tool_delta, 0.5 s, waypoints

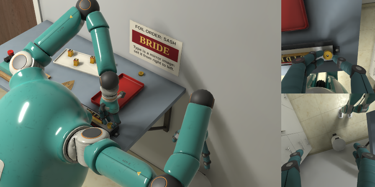R 200 986 772, 0 100 0, -61 0 79, 126, tips 0 -75 146, 12 74 147, -12 74 147. L -94 1149 1039, -2 100 0, 69 1 -72, 21, tips 0 20 145, 12 -19 147, -12 -18 147. Base. Camera 1207, 2 68 73, 100 -3 0

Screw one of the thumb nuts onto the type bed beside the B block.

R500500500 L502500500499500366501t500500500i500501500m500499500 B500500500
